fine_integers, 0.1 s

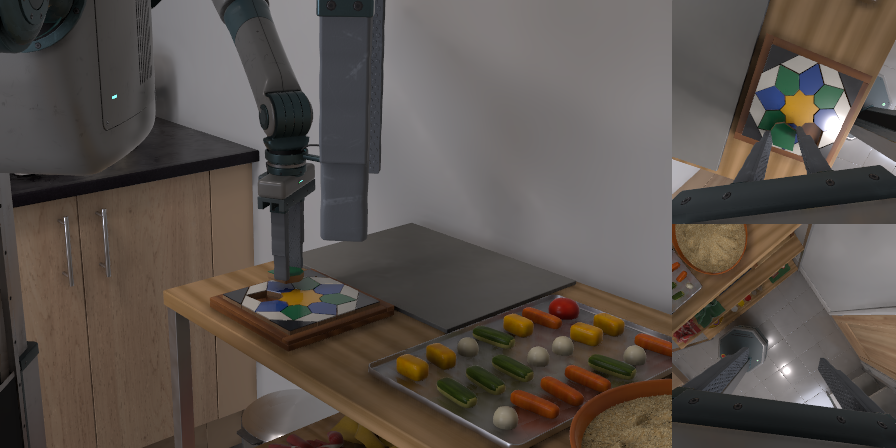R 404 -446 1332, 0 0 -100, 0 -100 0, 128. L 228 469 921, 1 1 -100, -27 -96 -1, 45. Base. Camera 445 -994 1487, -9 94 -32, 100 10 1
40408,-44601,133163,-31410,-7,38,12800,22826,46928,92102,-31047,4275,-103,4481,0,0,0

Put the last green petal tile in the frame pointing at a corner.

40406,-44593,133162,-31400,-7,39,12800,20373,42549,91546,-30895,5776,-64,4090,-8,1,-1
